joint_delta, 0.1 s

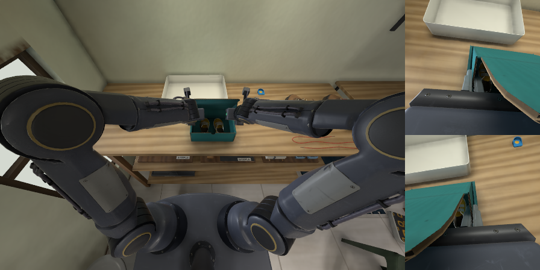R joints -33 16 -20 118 -62 23 65, 504 -163 137, 63 -1 -78, -4 -100 -2, 2. L joints -47 28 -18 111 -61 30 78, 506 42 136, 63 -1 -78, 2 -100 2, 2. Torso joints 406. Base. Camera 44 -1 629, 58 -1 -82, -1 -100 0

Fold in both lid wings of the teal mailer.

R483501483513456490546498 L486502486510472490530518 B500500500
